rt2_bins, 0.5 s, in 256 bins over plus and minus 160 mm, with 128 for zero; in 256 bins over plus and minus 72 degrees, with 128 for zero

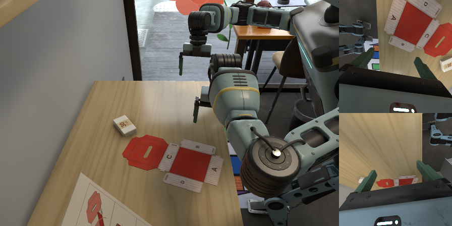R 517 -119 144, 0 34 -94, -100 0 0, 110. L 430 162 141, 6 0 -100, 100 1 6, 110. Base. Camera 465 783 703, 14 -74 -65, -99 -17 -1

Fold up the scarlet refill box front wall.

0 128 128 128 128 128 128 0 128 128 128 128 128 128 0 161 149 154
